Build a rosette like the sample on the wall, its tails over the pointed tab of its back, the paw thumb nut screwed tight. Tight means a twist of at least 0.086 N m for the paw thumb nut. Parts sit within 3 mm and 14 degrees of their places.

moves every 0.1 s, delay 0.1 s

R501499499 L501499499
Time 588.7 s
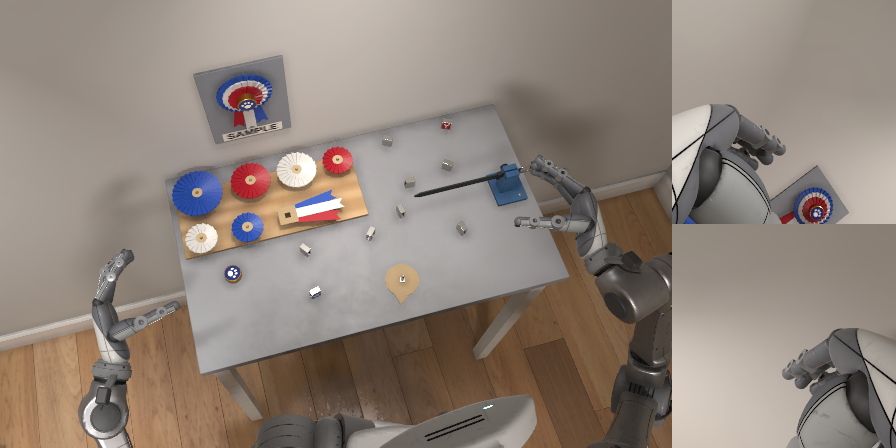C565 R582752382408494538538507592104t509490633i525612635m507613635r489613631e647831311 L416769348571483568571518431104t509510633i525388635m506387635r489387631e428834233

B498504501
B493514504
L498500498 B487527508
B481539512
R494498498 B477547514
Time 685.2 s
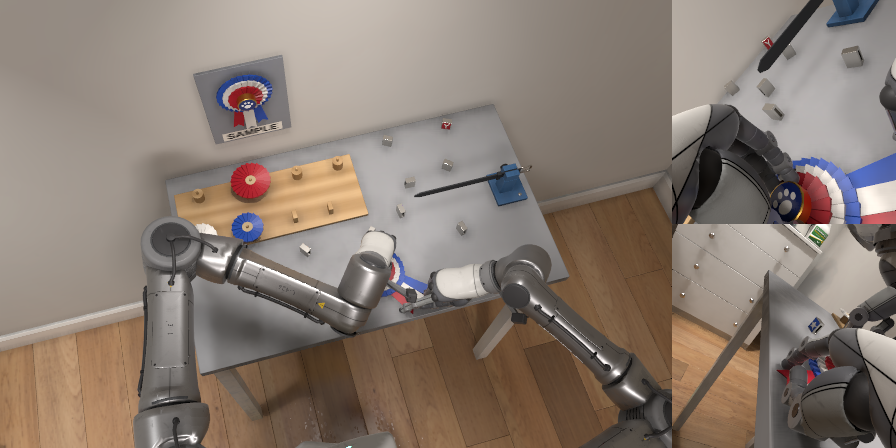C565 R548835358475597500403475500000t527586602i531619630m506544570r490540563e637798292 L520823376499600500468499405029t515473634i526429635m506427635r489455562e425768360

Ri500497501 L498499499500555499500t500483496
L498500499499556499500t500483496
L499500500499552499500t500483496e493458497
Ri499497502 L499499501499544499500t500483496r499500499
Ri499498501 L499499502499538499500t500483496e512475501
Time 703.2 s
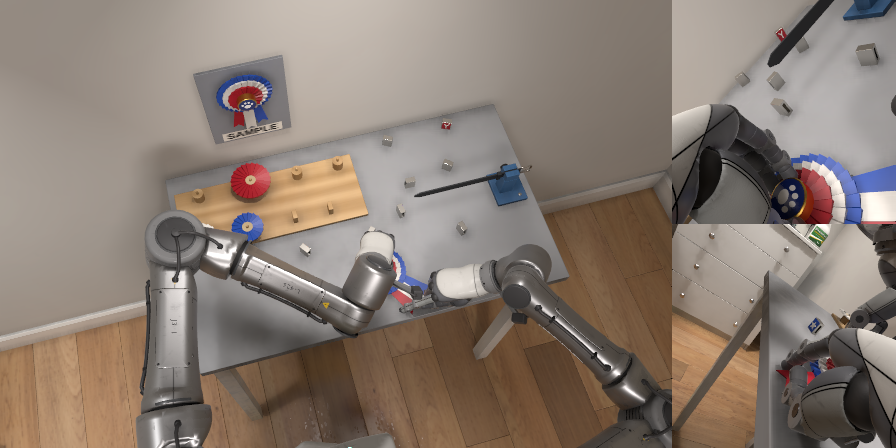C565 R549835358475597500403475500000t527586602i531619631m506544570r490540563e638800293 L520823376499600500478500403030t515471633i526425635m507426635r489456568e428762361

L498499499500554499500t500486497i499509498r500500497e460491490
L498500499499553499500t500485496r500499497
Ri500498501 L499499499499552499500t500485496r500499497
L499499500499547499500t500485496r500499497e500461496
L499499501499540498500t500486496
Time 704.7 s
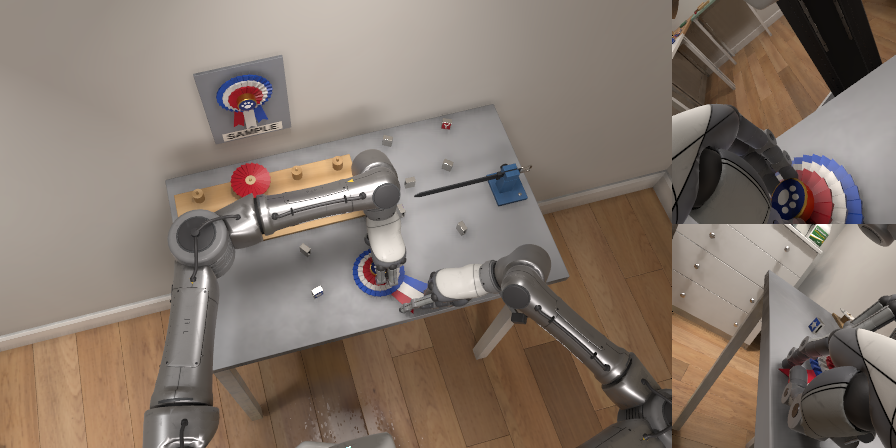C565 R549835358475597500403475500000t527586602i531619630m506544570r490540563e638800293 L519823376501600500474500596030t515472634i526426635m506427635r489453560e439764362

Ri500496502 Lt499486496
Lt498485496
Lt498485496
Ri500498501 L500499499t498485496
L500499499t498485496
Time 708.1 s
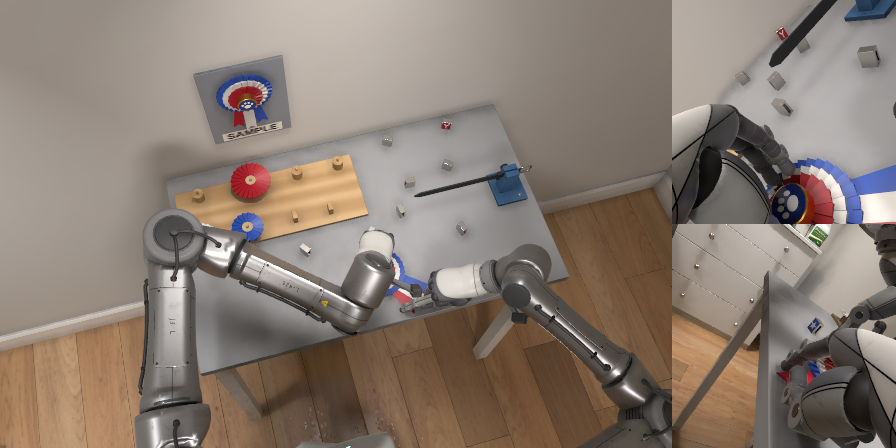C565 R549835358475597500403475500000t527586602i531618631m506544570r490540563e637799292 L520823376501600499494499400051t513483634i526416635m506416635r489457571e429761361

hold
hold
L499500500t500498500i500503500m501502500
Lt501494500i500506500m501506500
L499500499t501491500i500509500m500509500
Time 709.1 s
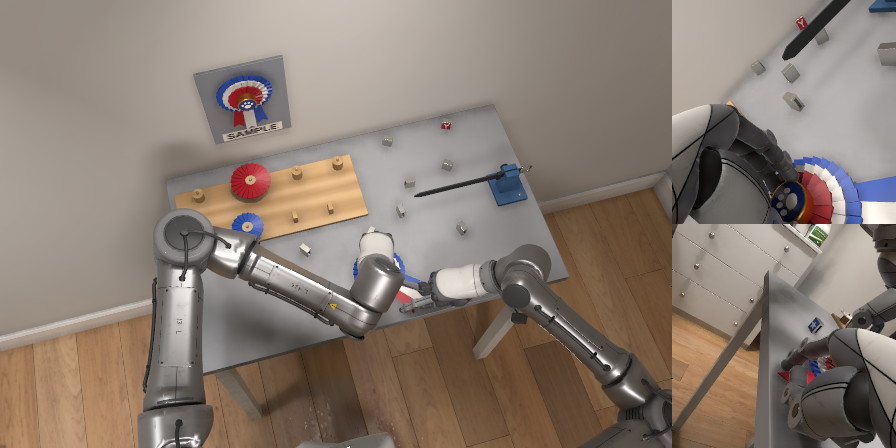C565 R549835358475597500403475500000t527586602i531618631m506544570r490540563e637799292 L520823376500600500499500400033t514474634i526426636m507425636r489457571e431762361

L499501499500524500500t501485497i499505499m500507498
L499500499499543500500t501489498i499504499m500505499r500500497e459495495
L498499500499552499500t501488497i499505499r500500497
L498499499500554499500t501487497i499506499m499506499r500500497e461489490
L498499499500553499500t501485497i499507499m499507498r500500497
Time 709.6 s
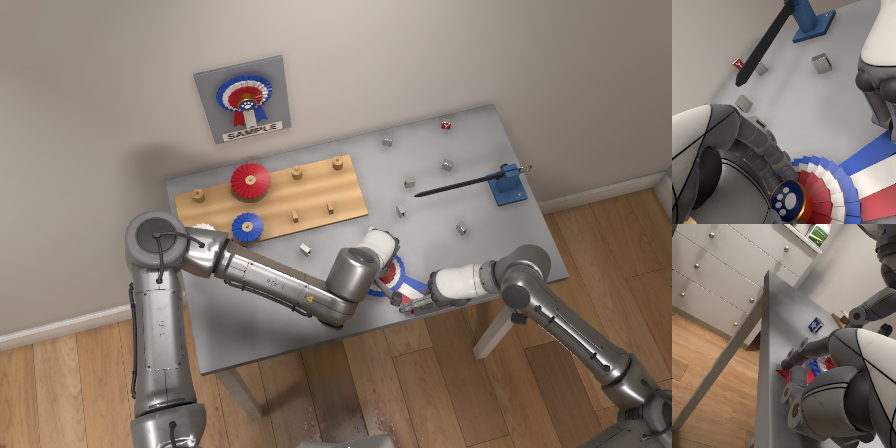C565 R548835358475597500403475500000t527586602i531618631m506544570r490540563e638800293 L520824376499600500446499416031t515473634i525427635m507426635r489456567e418760359

L499500499499552499500t501485497r500499497
L498500500499545499500t501484496i499509498m500508497r500499497e503459496
L498499501499537499500t501484496r500499497
Ri499499501 L499499502500533500500t501484496m500508498e512495503
L501499501500536500500t501484496r500499498e507538508
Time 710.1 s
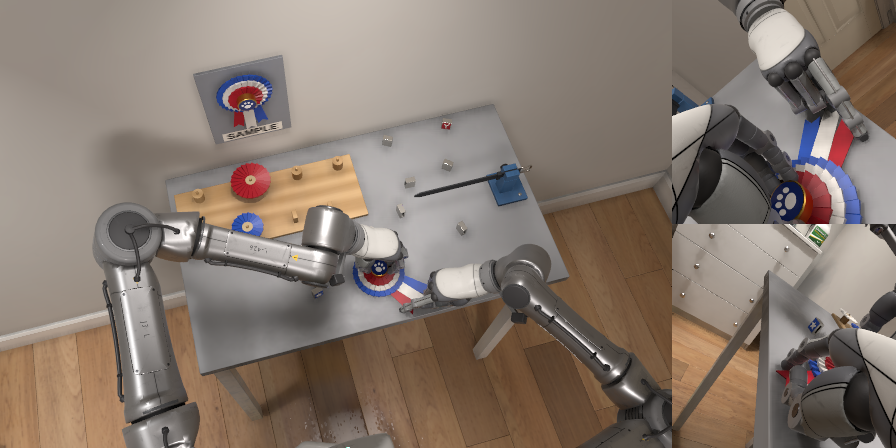C565 R548835358475597500403475500000t527586602i531619631m506544570r490540563e638800293 L519824376499600500401499489030t515473634i525427635m506427635r489455563e414743356

L500500499499542500500t500484496e513552510
Ri500498501 L499499498499546500500t500484496r500499499
L499499498499550501500t500484496r499499499
L500499498499553501500t500484496
Ri500499500 L500500498499554501500t500484496e557513505
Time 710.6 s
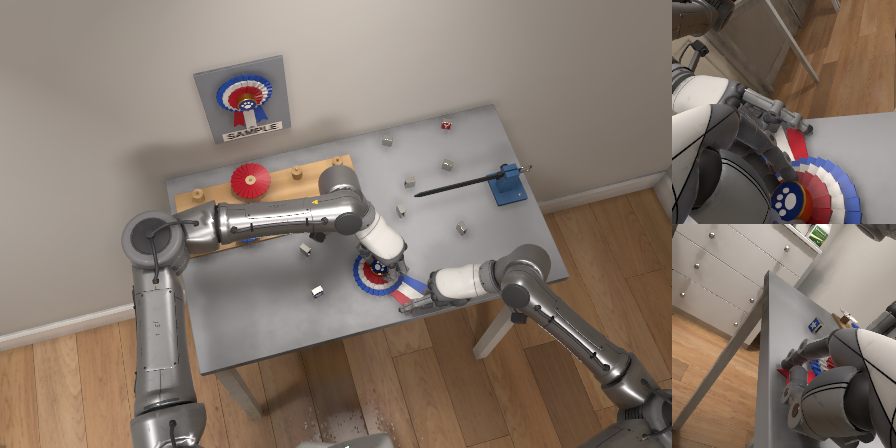C565 R548835358475597500403475500000t527586602i531619631m506544570r490540563e638800292 L519824376500600501417500556030t515473634i525427635m506427635r489454561e423762360

L500499498500546501500t500484496
L500499498500525502500t500484496
Ri499497501 Lt500484496
L499499499500501501500t500484496
Ri500496501 L499499499t500484496
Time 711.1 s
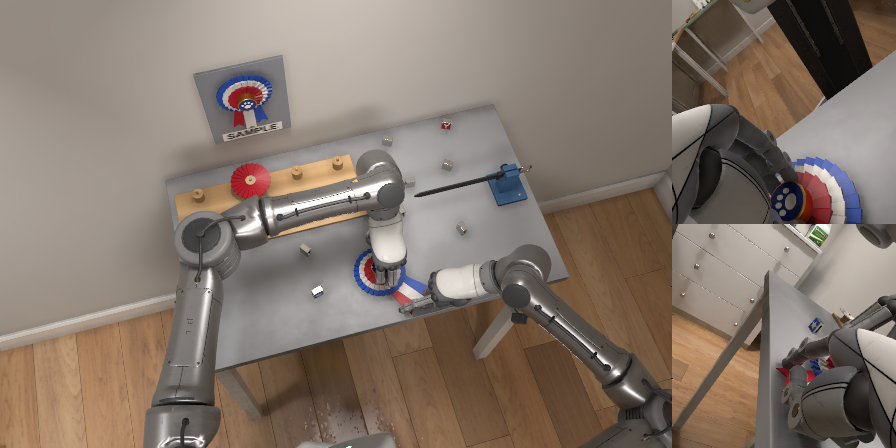C565 R549835358475597500403475500000t527586602i531620631m506544570r490540563e637799292 L520824376500600500475500597030t515473634i525427635m506427635r488454560e441765362

Lt499484496
Ri500497501 Lt500490498i500505499m500504498
Lt500498500i500501500m500501500
Lt500501500i500499500m500499500
hold
Ri499496502 L499498499500499500500t500500499i500499500m500499500
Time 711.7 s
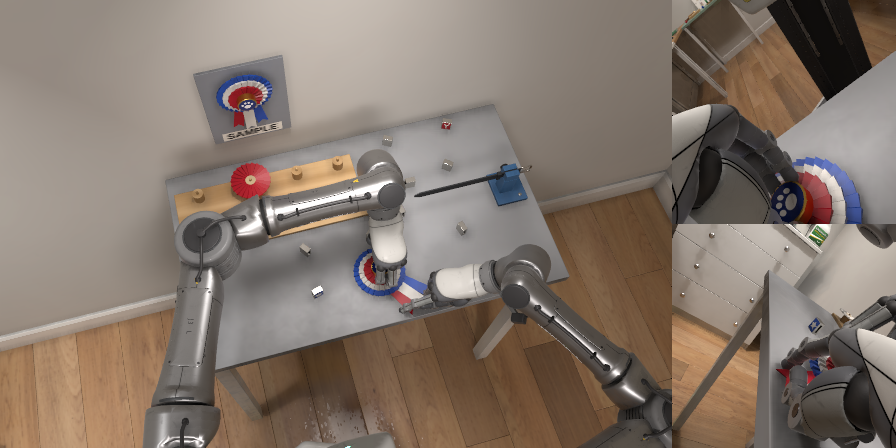C565 R548835358475597500403475500000t527586602i531619631m506544570r490540563e637799292 L520824376500600500475500597032t514474634i526427635m506427635r488454560e442765362

L499497499500498500500t500500499i500499500m500499500
L499497499500490500500t499503500i500496500m500496500
L499499499501471500500t499508500i500492500m500490500r500502504
L498499500501455499500i500492500r501503507e456496498
L497499500500448499500t499504500i500494500r501502508
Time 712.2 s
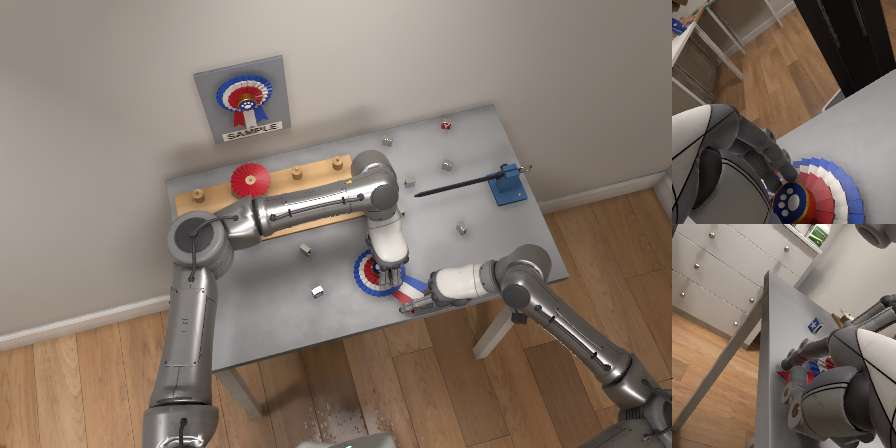C565 R549835358475597500403475500000t527586602i531619631m506544570r490540563e637799292 L520823376499600500455499589041t514478634i526422635m506421636r488454561e436765361

L498499499500448499500r501501506
L499499499501451498500m501500500r500500504e462479492
L499498499501455498500r500500503e473468492
Ri500497501 L499498498500459498500
L499499498500462498500e490481495
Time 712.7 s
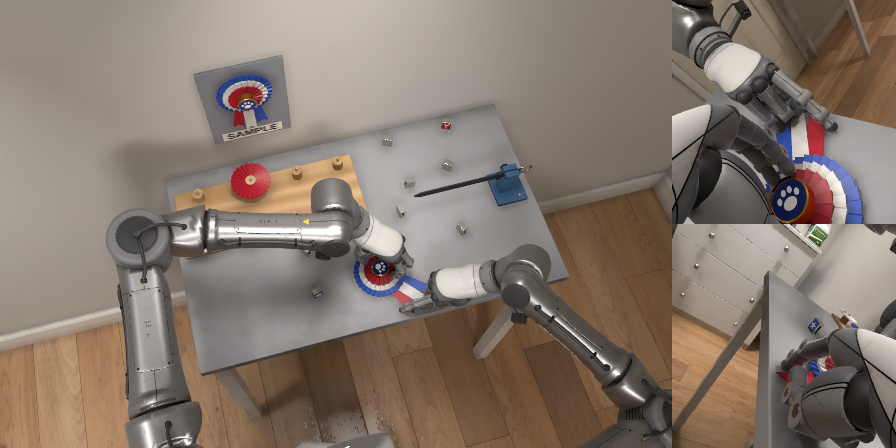C565 R548835358475597500403475500000t527586602i531618631m506544570r490540563e637799292 L519823376498600500401498517051t513483634i526416635m507415636r489457570e414754358

L499500497501462499500
L499500497501458499500
L500500499501451499500
Ri500497500 L500499500501448499500e517524507
L501499499501446499500
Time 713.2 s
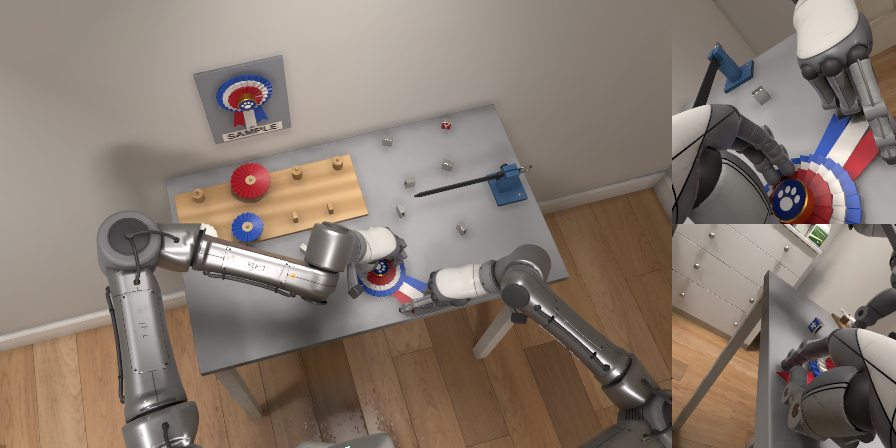C565 R548835358475597500403475500000t527586602i531618631m506544570r490540563e637799292 L519823376499600499420498441051t513483634i526416635m507415636r489456571e412757357

L501500499501445500500e543511510
Ri499497501 L500500499501447501500
Ri499495502 L500498499502464502500
Ri499495502 L499498499502486502500
L499499499501497501500
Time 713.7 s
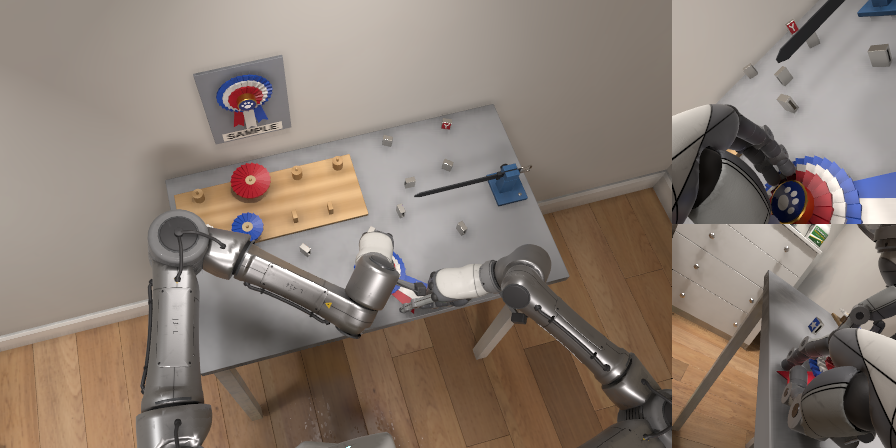C565 R549835358475597500403475500000t527586602i531618631m506544570r490540563e637799292 L520823376501600499498499400051t513482634i526416635m507415636r489456571e430763361

Ri499496502
Lt500499500i500501500m500502500
Ri500497501 Lt501496500i500505500m500505500
Ri500498501 Lt501493500i500508500m500508500
Lt502490500i500510500m500510500
